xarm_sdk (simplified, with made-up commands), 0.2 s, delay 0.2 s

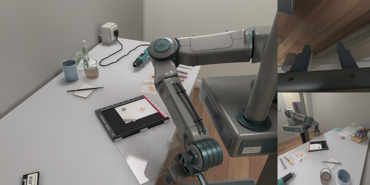R -63 343 745, 39 17 -90, -39 92 0, 50. Camera -556 511 1428, 82 -7 -57, -9 -100 0
arm.set_servo_cartesian([-63.4, 342.7, 745.4, -179.7, 25.3, -156.7])
arm.set_gripper_position(386)

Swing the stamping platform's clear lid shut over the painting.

arm.set_servo_cartesian([-51.2, 347.6, 746.9, -179.9, 25.6, -156.7])
